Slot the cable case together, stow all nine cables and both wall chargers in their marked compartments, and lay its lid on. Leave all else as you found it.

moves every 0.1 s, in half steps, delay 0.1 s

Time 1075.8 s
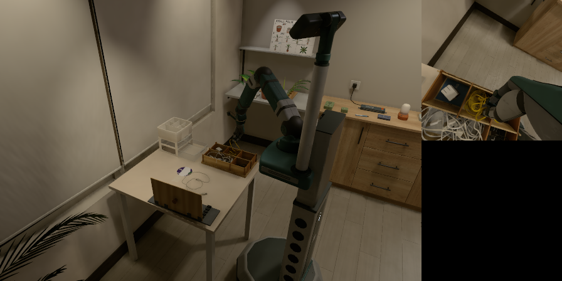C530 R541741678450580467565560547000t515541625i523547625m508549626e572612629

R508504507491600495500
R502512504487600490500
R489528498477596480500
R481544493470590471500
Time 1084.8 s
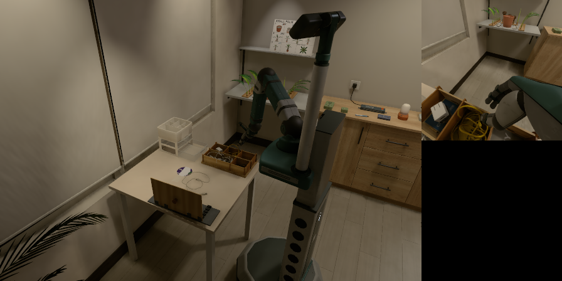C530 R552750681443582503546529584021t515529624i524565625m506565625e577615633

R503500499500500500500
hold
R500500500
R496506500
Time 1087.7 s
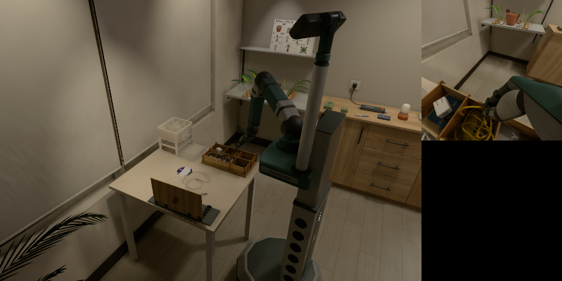C530 R548756681443582502544529585000t515541625i524549625m508550626e575620635

hold
hold
R496498507477530512500
R490498513455562522500
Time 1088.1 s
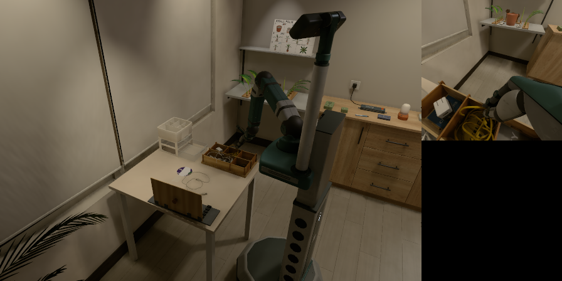C530 R548756681442582502545531584000t514540625i524549625m507550626e575620635

R486496515446578522500
R487496511444582516500
R486494501447584508500
R486494487447584499500
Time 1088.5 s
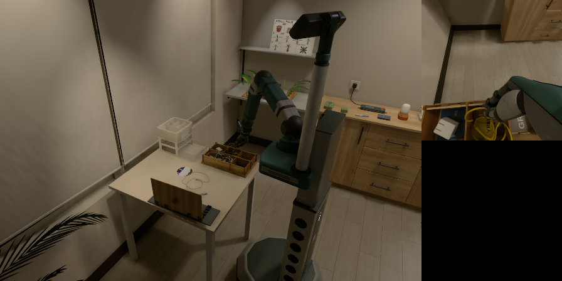C530 R544754683434574509574563523000t514541625i524549625m507550626e572618633

R489496468452574491500
R489498455458564485500
R483504453460560477500
R479512465458562469500
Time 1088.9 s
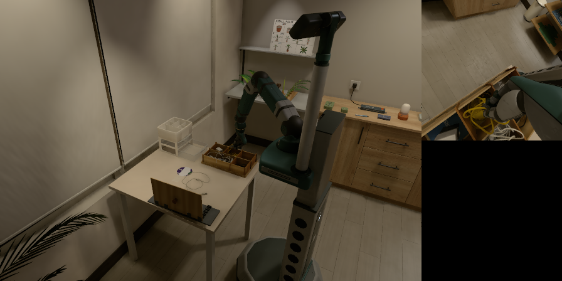C530 R543754677445582515577557472000t514541625i524549625m507550626e569619632

R470524492459562460500
R469534517462556457500
R477546524473538466500
R489554519483522478500
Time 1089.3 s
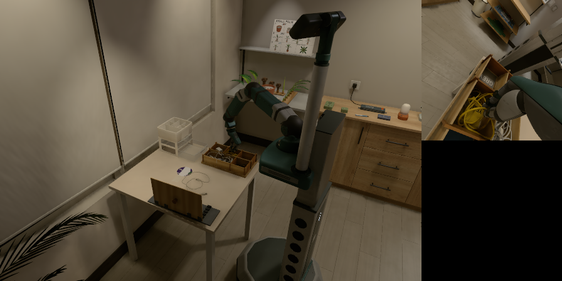C530 R538761676477597507566520428000t514541625i524549625m507550626e560642635

R496558514488510488500
R500554512492504493500
R500536507
hold
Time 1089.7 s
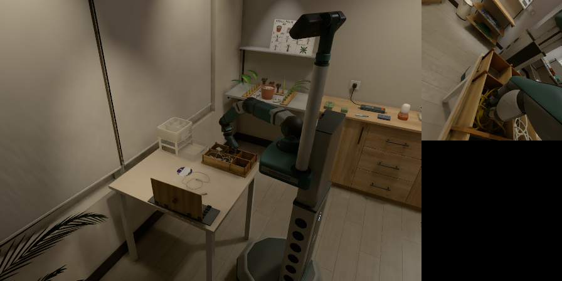C530 R538771678484599501564511424000t514541625i524549625m507550626e559661636

R500502500500500500500
hold
hold
hold
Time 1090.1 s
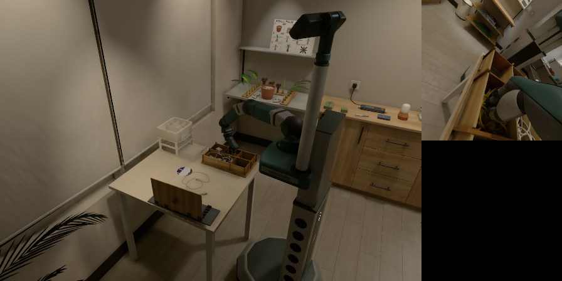C530 R538771678484599501564511424000t514541625i524549625m507550626e559661636

hold
R500496500t503520492i497491496m498492495
R499494502t502509496i500502500m499500497
R500492500t502493499i500512501m500512499
R500494500t502485500i500513500m501516500
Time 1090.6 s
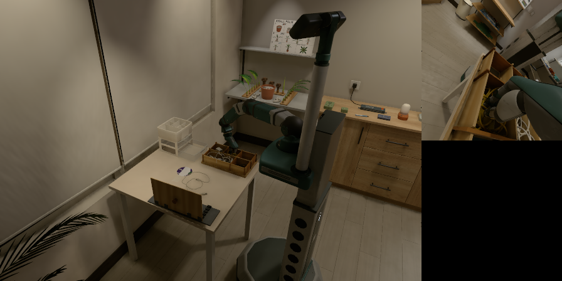C530 R538771678484599501564511424000t513542624i524549625m506551625e559661636

R500492500t501482501i500515501m500516501
R500490500t500489501i500510500m500508501
R500488500t500497500
R500486500
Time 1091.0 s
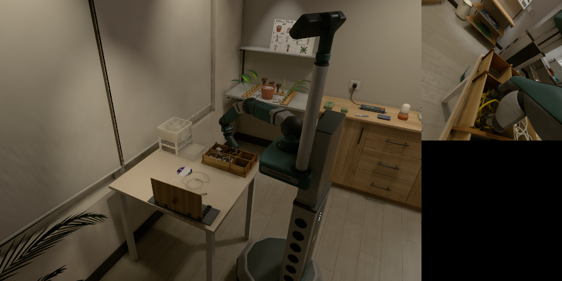C530 R538769678484599501564511424025t515526624i524565626m506568625e559659636

R501480503
R499474506m500499500
R492466509
R488462512
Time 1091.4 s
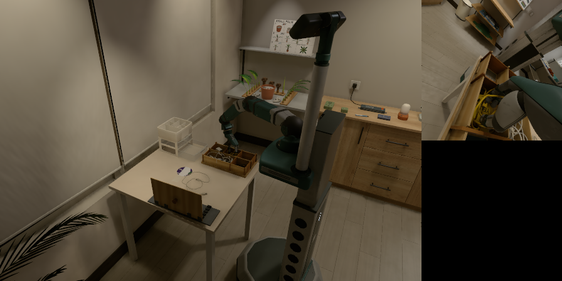C530 R537765679484599501564511424026t515527624i524568626m506568625e559656636

R487460514
R490462510
R494476506
hold
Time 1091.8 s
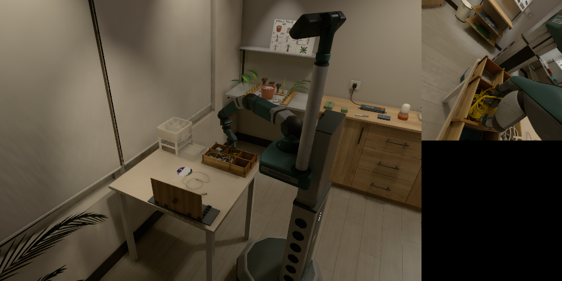C530 R535757681484599501564511424026t515527624i524568626m506567625e559652636

hold
hold
R501500498t500490500i500509500m500510500
R503500495
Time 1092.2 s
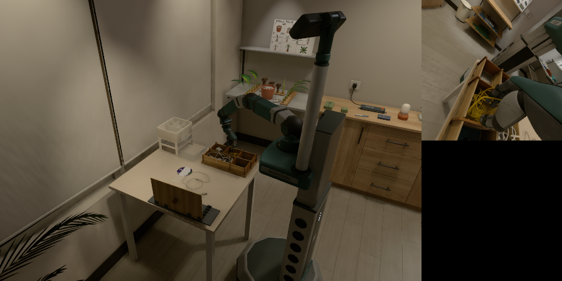C530 R535756681484599501564511424030t515525624i524570626m506569626e559652636

R506500494
R506498494
R506498494
R504500493
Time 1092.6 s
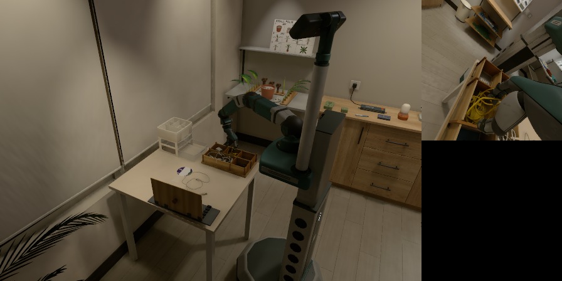C530 R536756680484599501564511424045t515517624i524576626m506577625e559650636

R504496493
R503490495
R503482499
R501478498
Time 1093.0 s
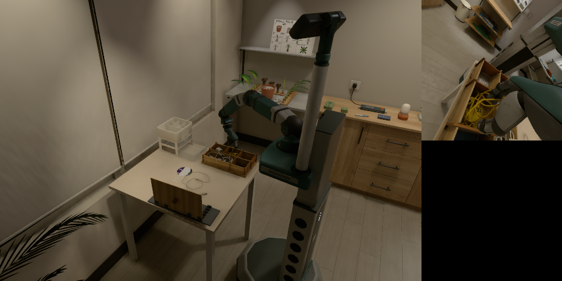C530 R537755679484599501564511424045t515517624i524577626m506577625e559647636

R500482500
hold
hold
hold
R507494492
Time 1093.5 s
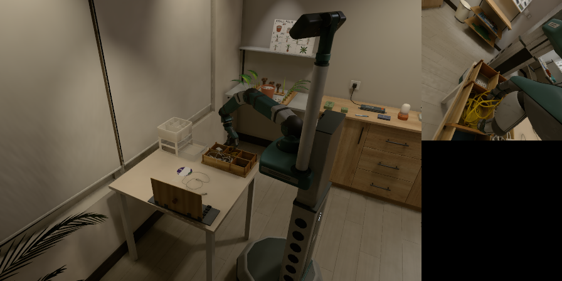C530 R537752679484599501564511424045t515517624i524577626m506577625e560644635

R511490485
R509490489
hold
hold
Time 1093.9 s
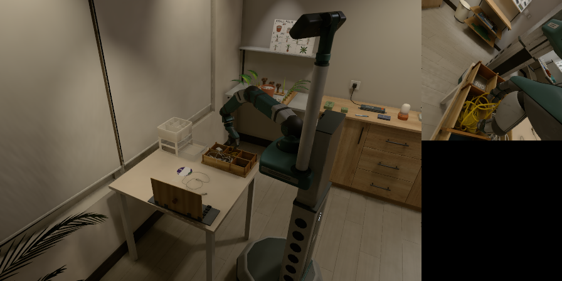C530 R538751677484599501564511424045t515517624i524577626m506577625e560641635

hold
hold
hold
R500472500
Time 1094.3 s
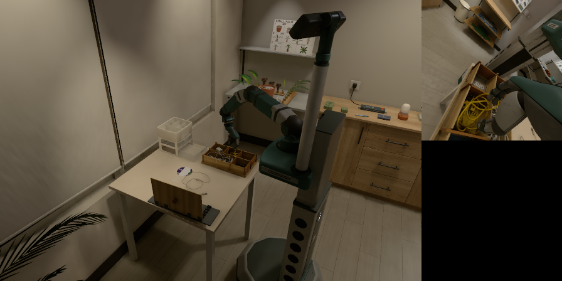C530 R538750677484599501564511424045t515517624i524577626m506577625e560641635

R500450500
R501458498
R501484498
hold
